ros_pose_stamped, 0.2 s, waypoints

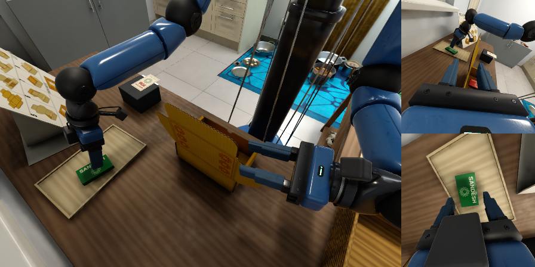R 685 -290 838, 27 -5 -96, -20 -98 0, 68. L 529 96 1006, 18 -96 -20, -96 -21 17, 43. Base. Camera 736 127 1308, -51 -36 -78, -60 80 2
right_pose: {position: {x: 0.6847, y: -0.2904, z: 0.8381}, orientation: {x: 0.985, y: -0.099, z: 0.139, w: 0.013}}
right_gripper: {position: 0.0680}
left_pose: {position: {x: 0.5292, y: 0.0964, z: 1.0062}, orientation: {x: 0.636, y: -0.443, z: 0.450, w: 0.444}}
left_gripper: {position: 0.0430}
base: {forward: 0.0000, left: 0.0000, turn_left: 0.000}

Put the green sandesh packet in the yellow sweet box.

right_pose: {position: {x: 0.6972, y: -0.2899, z: 0.8361}, orientation: {x: 0.984, y: -0.100, z: 0.147, w: 0.015}}
left_pose: {position: {x: 0.5289, y: 0.0964, z: 1.0063}, orientation: {x: 0.635, y: -0.444, z: 0.450, w: 0.444}}
base: {forward: 0.0000, left: 0.0001, turn_left: 0.000}
